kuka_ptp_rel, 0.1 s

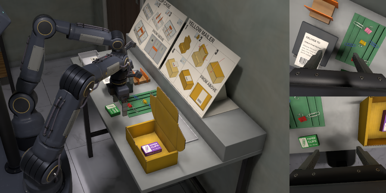R joints -34 37 4 83 -19 74 44, 440 23 118, 0 0 -100, 2 -100 0, 99. L joints -13 27 -8 84 -25 63 32, 547 234 115, 19 9 -98, 31 -95 -3, 81. Torso joints 382. Base. Camera 35 -1172 1073, 33 74 -58, 92 -40 0

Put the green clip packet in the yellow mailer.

R: PTP_REL {A1 -1.97, A2 3.07, A3 0.28, A4 -3.69, A5 0.23, A6 1.12, A7 1.73}
L: PTP_REL {A1 2.61, A2 -0.32, A3 -0.69, A4 -0.98, A5 0.41, A6 -0.96, A7 -2.50}
L: GRIP(85.2)
